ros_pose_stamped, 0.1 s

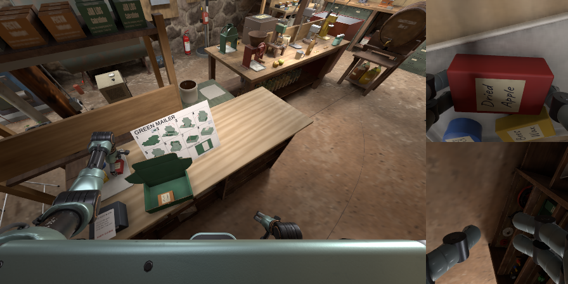R 235 -247 814, 29 3 -96, 60 77 21, 30, tips 0 -24 146, 12 23 147, -12 23 147. L 500 548 892, -7 25 -97, -96 -28 0, 80, tips 0 51 146, 12 -47 147, -12 -47 147. Base. Head 0 53. Camera 126 1 1619, 60 0 -80, 0 -100 0
right_pose: {position: {x: 0.2350, y: -0.2470, z: 0.8141}, orientation: {x: 0.333, y: 0.931, z: 0.066, w: 0.133}}
right_gripper: {position: 0.0301}
right_thumb: {thumb_x: 0.0000, thumb_y: -0.0243, thumb_z: 0.1457}
right_index: {index_x: 0.0115, index_y: 0.0229, index_z: 0.1465}
right_middle: {middle_x: -0.0115, middle_y: 0.0228, middle_z: 0.1468}
left_pose: {position: {x: 0.5004, y: 0.5478, z: 0.8915}, orientation: {x: -0.792, y: 0.596, z: 0.104, w: 0.079}}
left_gripper: {position: 0.0802}
left_thumb: {thumb_x: 0.0000, thumb_y: 0.0507, thumb_z: 0.1457}
left_index: {index_x: 0.0115, index_y: -0.0466, index_z: 0.1466}
left_middle: {middle_x: -0.0115, middle_y: -0.0466, middle_z: 0.1466}
base: {forward: 0.0000, left: 0.0000, turn_left: 0.000}
head: {pan: 0.000, tilt: 0.926}

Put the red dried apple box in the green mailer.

right_thumb: {thumb_x: 0.0000, thumb_y: -0.0246, thumb_z: 0.1455}
right_index: {index_x: 0.0115, index_y: 0.0223, index_z: 0.1468}
right_middle: {middle_x: -0.0115, middle_y: 0.0223, middle_z: 0.1467}
left_pose: {position: {x: 0.5004, y: 0.5474, z: 0.8982}, orientation: {x: -0.792, y: 0.596, z: 0.104, w: 0.079}}
left_gripper: {position: 0.0642}
left_thumb: {thumb_x: 0.0000, thumb_y: 0.0330, thumb_z: 0.1447}
left_index: {index_x: 0.0115, index_y: -0.0327, index_z: 0.1455}
left_middle: {middle_x: -0.0115, middle_y: -0.0329, middle_z: 0.1456}
base: {forward: -0.0002, left: -0.0002, turn_left: 0.000}
